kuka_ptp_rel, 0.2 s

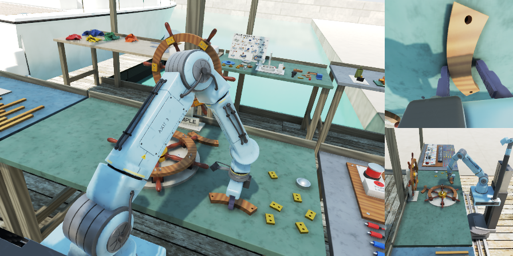R joints 12 42 -25 114 23 37 21, 462 -240 16, 0 0 -100, -100 1 0, 48. Torso joints 526. Base. Camera -251 -288 651, 84 26 -48, 34 -94 8

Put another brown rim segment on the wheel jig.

GRIP(7.5)
